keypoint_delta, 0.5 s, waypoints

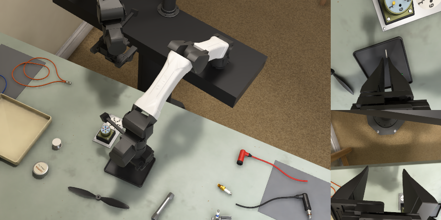R -67 1115 993, 3 100 3, 83 -1 -56, 75. L -43 1197 634, -5 100 2, 61 1 79, 10. Camera 1225, 6 82 56, 100 -8 0

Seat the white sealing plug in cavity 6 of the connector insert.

R500500500 L499511498502500504502501504
